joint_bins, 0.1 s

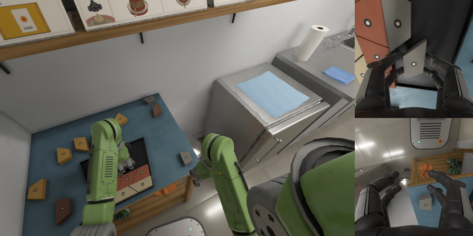R joints -2 -62 66 110 118 150 30, 273 -190 65, 0 0 -100, 0 100 0, 60, tips 18 -38 146, 18 38 147, -18 38 147, -18 -38 147. L joints -11 -25 70 64 127 139 -32, 446 128 36, 0 0 -100, 98 18 0, 38, tips 19 27 146, 18 -27 146, -18 -27 146, -18 27 146. Torso joints 786. Base. Camera 104 -21 727, 59 -17 -79, -28 -96 0

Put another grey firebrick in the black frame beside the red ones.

128 128 128 128 128 128 128 121 128 128 128 128 128 128 128 128 128 128 128 128 128 129 127 128 129 127 129 78 128 131 129 128 124 129 128 124 129 128 132 129 128 128 128 128
